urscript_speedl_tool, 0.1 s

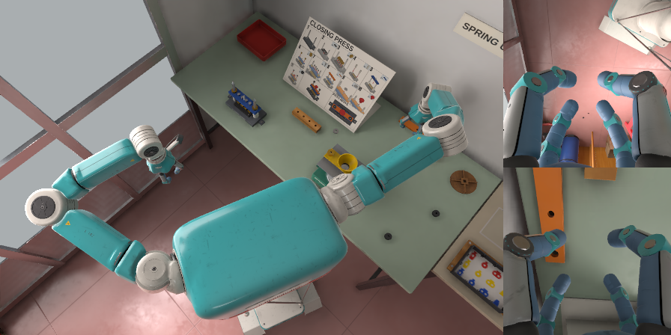R 580 1174 674, 1 100 2, -100 1 -5, 57, tips 0 -35 123, 35 0 123, 0 35 123, -35 0 123. L -330 973 409, 0 100 0, 100 0 5, 32, tips 0 23 123, 23 0 123, 0 -22 123, -23 0 123. Base. Camera 1258, -5 92 39, 100 6 0

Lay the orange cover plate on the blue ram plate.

speedl(in_tool([-0.037, -0.133, 0.130, 0.01, 0.01, 0.11]), a=5) # right
rq_move(140) # right
set_thumb([0.000, 0.000, 0.000]) # right
set_index([0.000, 0.000, 0.000]) # right
set_middle([0.000, 0.000, 0.000]) # right
set_ring([0.000, 0.000, 0.000]) # right
speedl(in_tool([0.000, 0.000, 0.000, 0.00, 0.00, 0.00]), a=5) # left
rq_move(192) # left
set_thumb([0.000, 0.000, 0.000]) # left
set_index([0.000, 0.000, 0.000]) # left
set_middle([0.000, 0.000, 0.000]) # left
set_ring([0.000, 0.000, 0.000]) # left
set_base([0.000, 0.000, 0.00])
